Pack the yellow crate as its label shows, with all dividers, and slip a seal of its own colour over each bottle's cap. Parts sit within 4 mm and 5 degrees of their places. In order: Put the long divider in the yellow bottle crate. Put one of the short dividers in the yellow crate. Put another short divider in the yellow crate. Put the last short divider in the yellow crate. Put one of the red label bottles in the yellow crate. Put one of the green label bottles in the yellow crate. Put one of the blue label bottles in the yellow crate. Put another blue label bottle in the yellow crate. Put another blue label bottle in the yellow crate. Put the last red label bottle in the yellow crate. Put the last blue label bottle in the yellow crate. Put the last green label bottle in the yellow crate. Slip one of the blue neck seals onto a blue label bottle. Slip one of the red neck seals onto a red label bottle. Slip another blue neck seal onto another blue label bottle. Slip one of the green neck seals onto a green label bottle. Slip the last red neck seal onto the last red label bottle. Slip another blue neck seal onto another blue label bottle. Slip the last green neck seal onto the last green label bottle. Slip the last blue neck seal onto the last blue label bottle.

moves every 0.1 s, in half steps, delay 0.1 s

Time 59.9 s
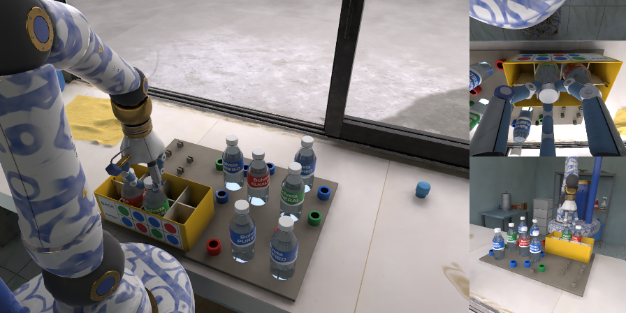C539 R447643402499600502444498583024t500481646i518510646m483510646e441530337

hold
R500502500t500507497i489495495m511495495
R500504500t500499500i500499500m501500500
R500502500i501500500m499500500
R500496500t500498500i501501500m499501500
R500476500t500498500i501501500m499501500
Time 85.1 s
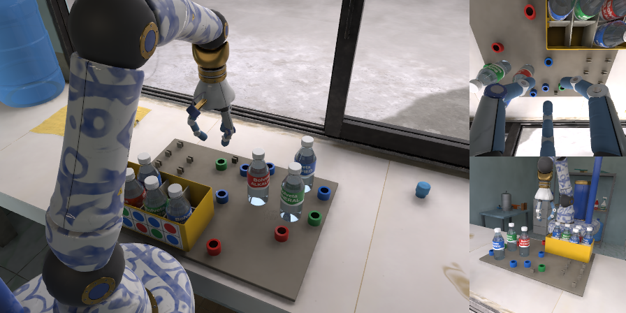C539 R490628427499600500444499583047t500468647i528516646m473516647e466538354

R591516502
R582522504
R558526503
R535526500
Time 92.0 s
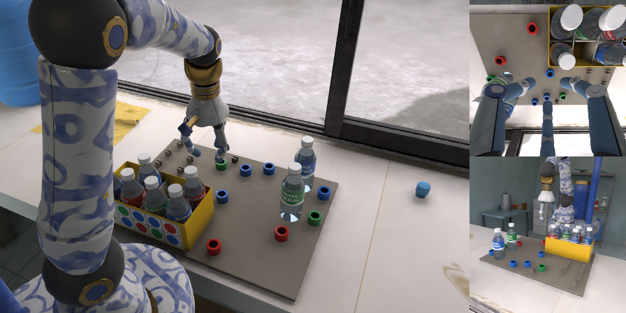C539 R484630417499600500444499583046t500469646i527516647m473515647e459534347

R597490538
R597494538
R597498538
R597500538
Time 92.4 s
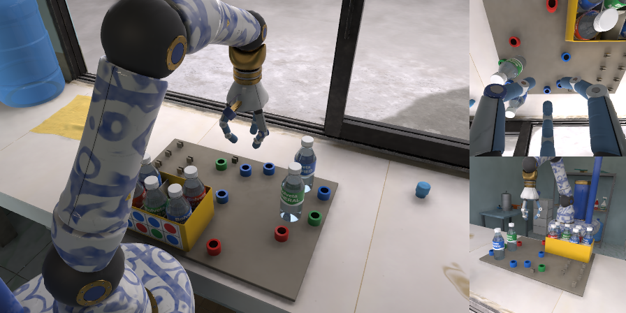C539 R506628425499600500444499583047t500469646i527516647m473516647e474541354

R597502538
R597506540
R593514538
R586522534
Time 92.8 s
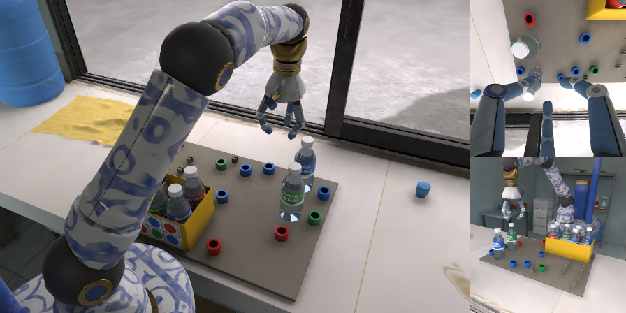C539 R527628433499600500444499583047t500469646i527516647m473516647e487553364

R563528525
R538528518
R516518509
hold
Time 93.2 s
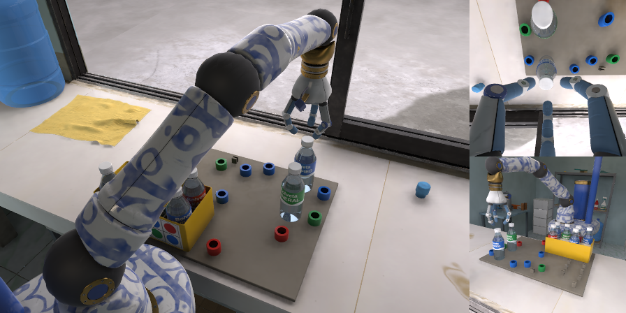C539 R542634439499600500444499583047t500469646i527516647m473516647e495568373

hold
hold
hold
R500516500t500502500i497498500m503499500
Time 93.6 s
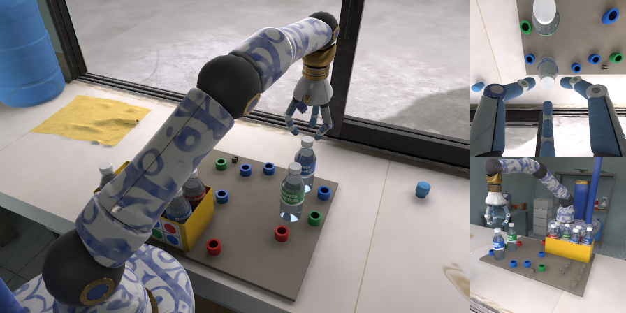C539 R542635439499600501444499583047t500469646i527516647m473516647e495567372

R500534500t500505500i495497500m505497500
R502542501
R500542500t500505500i495497500m505497500
R500528500t500504500i495497500m505497500
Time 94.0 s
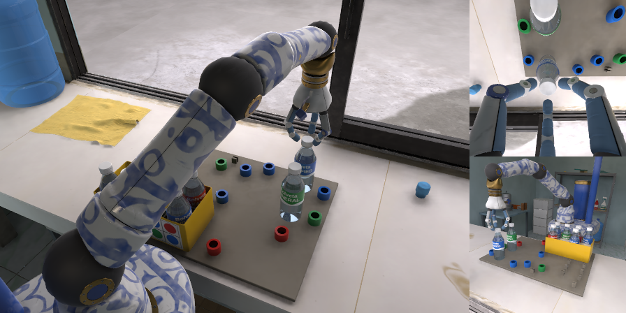C539 R542641439499600501444499583039t500473646i524514647m476514647e496568373

R500514500t500504500i495497500m505497500
Rt500504501i495497500m505497500
Rt500504500i499499499m505497499
Rt500501500i498499499m502499499
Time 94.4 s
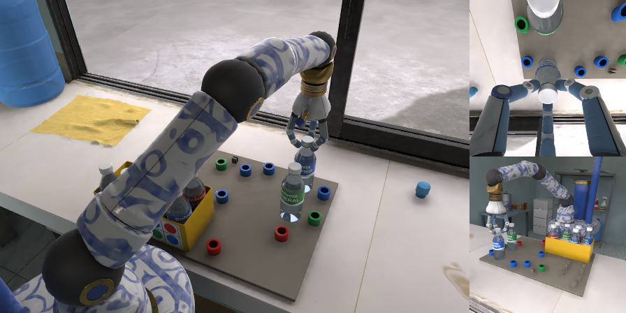C539 R542645439499600501444499583028t500478647i519511648m481511647e496569373

Rt500506497i490494495m509495496
Rt500511495i484490492m514492492
R500496500t500511495i483490492m515491492
R498490499i484491492
R493474502t500512495i484491492m515492492
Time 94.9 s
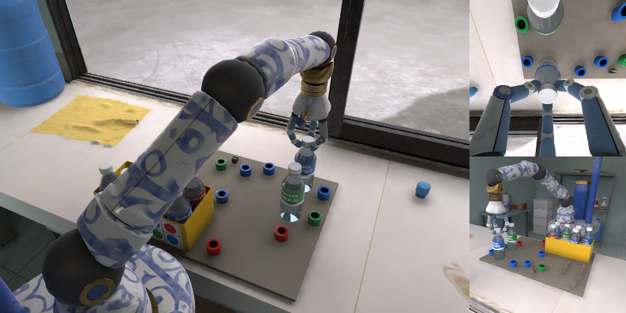C539 R542645439499600501444499583025t500479646i518510647m483509646e497569373

R482458503t500513494i482490491m518491491
R458442508t500515493i481488489m520490489
R433434509t500516492i480488488
R416434508
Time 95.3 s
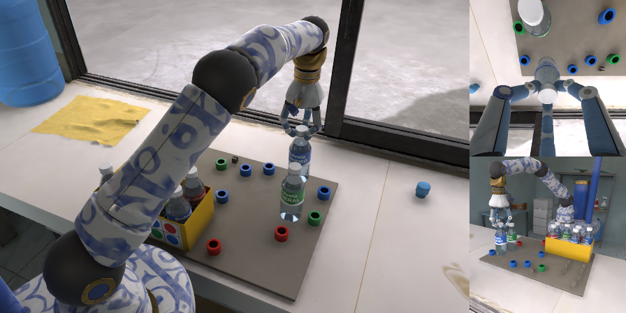C539 R533633441500600501444499583025t500479646i517510647m483509646e491562371

R410438506
R410444500
R409446496
R406448493
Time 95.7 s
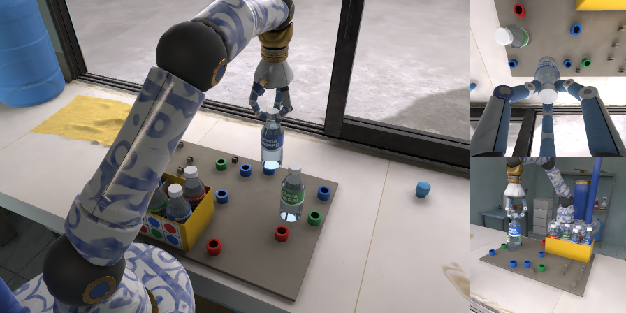C539 R514621441500600501444499583025t500479646i517511647m483510646e480550367

R405450488
R405454484
R406456478
R406460474
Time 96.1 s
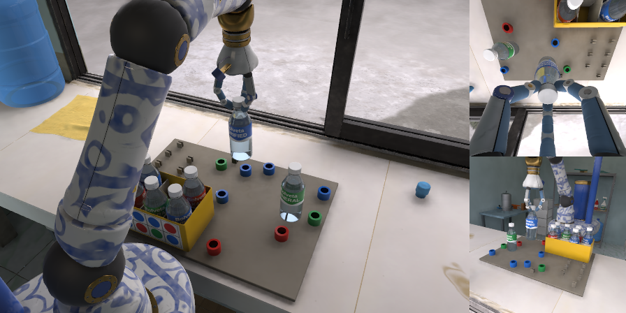C539 R496613438500600501444499583024t500479646i517511647m483510646e471543362

R405464469
R404470465
R408476460
R409486454
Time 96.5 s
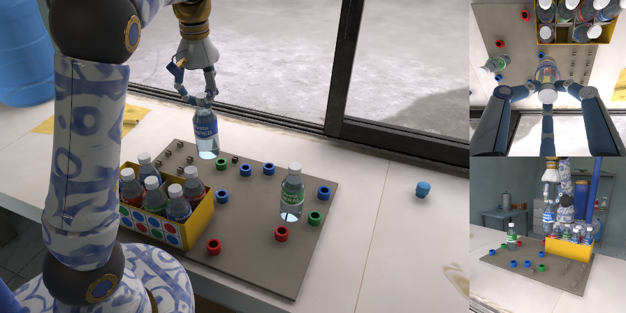C539 R475606431500600501444500583024t500479646i517511647m483510646e459536353

R411498450
R423520452
R442538457
R466544473
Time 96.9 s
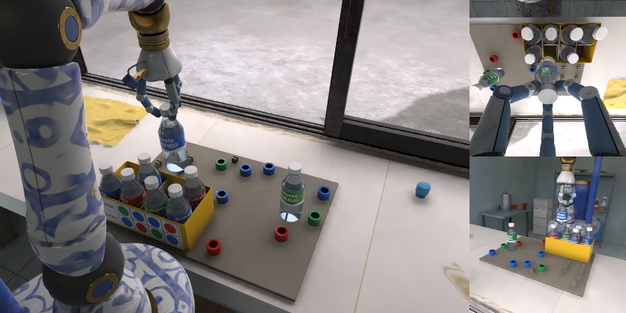C539 R457609421500600501444500583024t500479646i517511647m483510646e447531342

R485540487
R495522496
R499506498t500515493i480487488m520490489
hold
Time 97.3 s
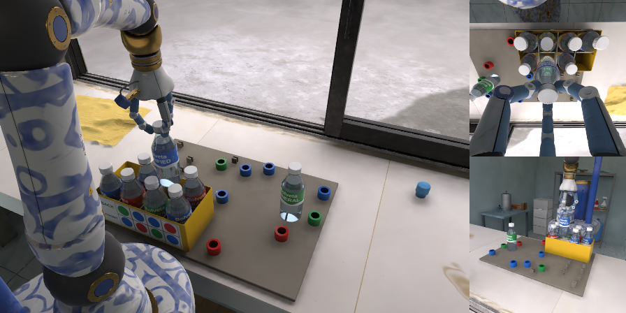C539 R454616418500600500444500583024t500479646i517511647m483510646e444531340

hold
R500516500
R500534500499500502500
R500544500
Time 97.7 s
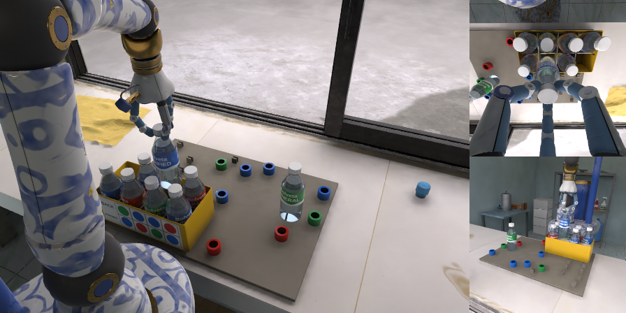C539 R454620418499600500444500583024t500479646i517510647m483510646e445531341

R500552500
R501566498
R501574498
R500566500502500501500
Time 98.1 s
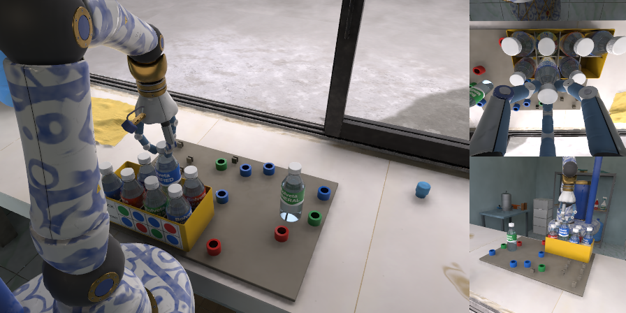C539 R454632418499600500444500583024t500479646i517510647m483510646e448532345

R500550500
R501530498
R500516500
R500508500e511502505
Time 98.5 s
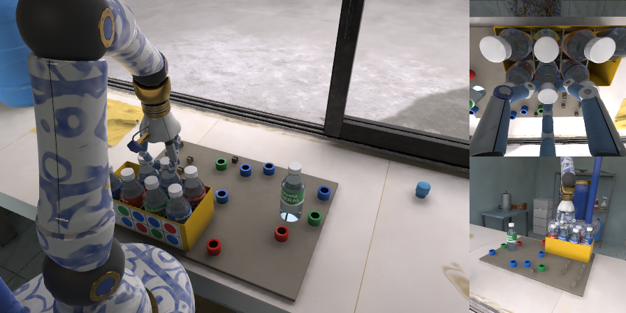C539 R454642418498600500444499583024t500479646i517510647m483510646e452534350

R500504500
R501502498
hold
R500500500
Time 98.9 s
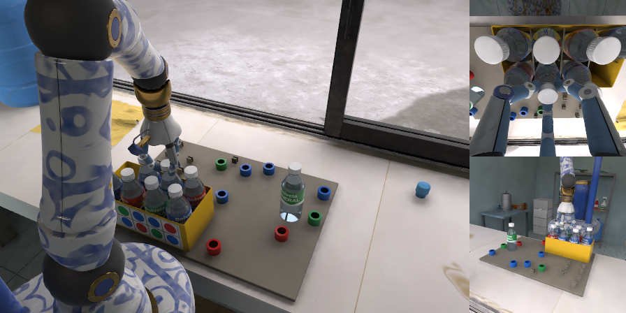C539 R454644418499600501444499583024t500479646i517510647m483510646e454534351

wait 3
R501502498t500508497i490493495m511495495
R500504500t500501500i499500500m501500500
Rt500499500i501500500m499500500
R500498500t500498500i501501500m499500500
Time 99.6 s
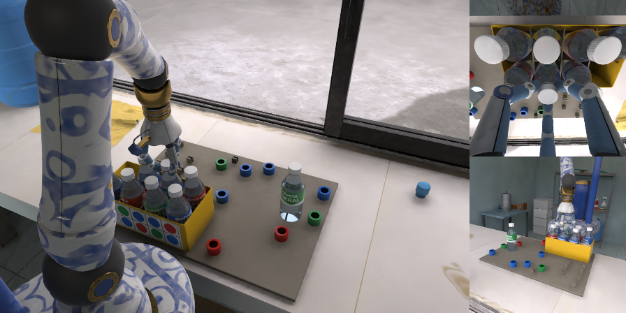C539 R454644418499600501444499583026t500479646i518511647m482510646e454534351

R499478498t500498500i502501500m499501500
R505456497t500497500i502501500m498501500
R526448497t500492500i508504500m492505500
R553450497m491505500
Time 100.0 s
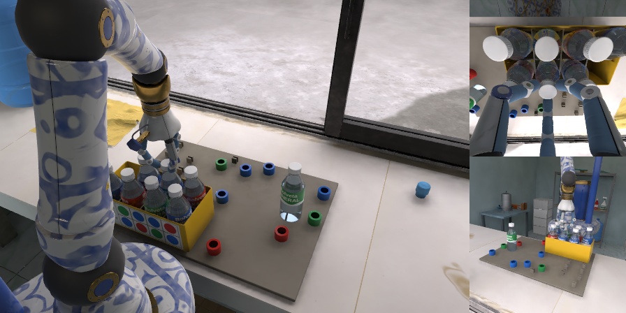C539 R454639418499600501444499583031t500476646i520512647m480511647e452533348

R578460496m493504500
R593472495t500498500
R600480493t500499500
R603486491499500498500
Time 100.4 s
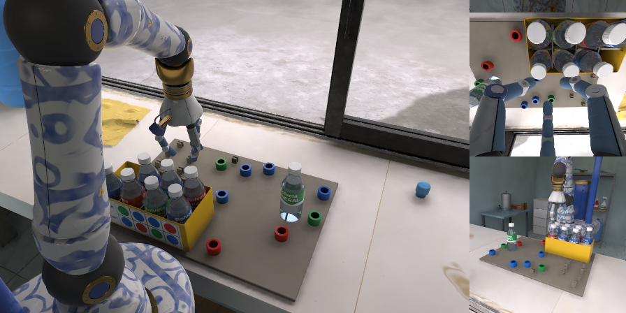C539 R470630417498600501444498583047t500469646i527516647m472516647e453533345

R603490491
R602492493m501500500
R602496493
R602500493
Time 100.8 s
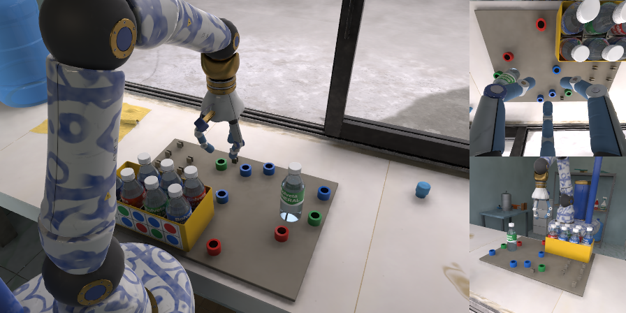C539 R492628415498600500444499583048t500468646i527516647m472516647e461534347

R602502493
R602506493
R598514492
R592520494
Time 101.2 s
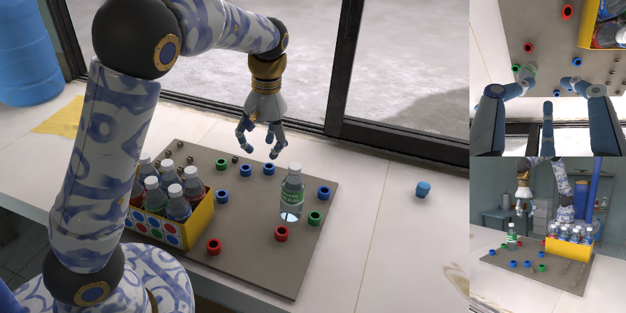C539 R515628414498600500444499583047t500468646i527516647m473516647e473539350

R566526495
R539528497
R517518499
hold
